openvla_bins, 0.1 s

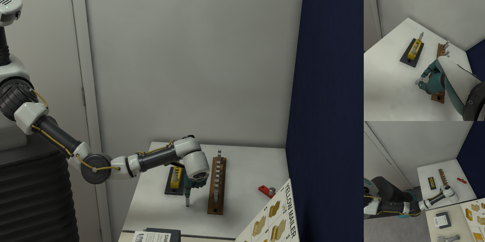R 24 253 1648, -15 85 51, 21 -47 86, 4, tips 15 31 124, 16 56 126, 7 43 74, -10 40 66, -22 39 60. Base. Camera 1081, -1 -88 -48

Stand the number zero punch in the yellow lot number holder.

128 125 127 128 132 130 0 128 129 128 128 127 128 128 128 127 128 128 127 128 128 127 128 128 128
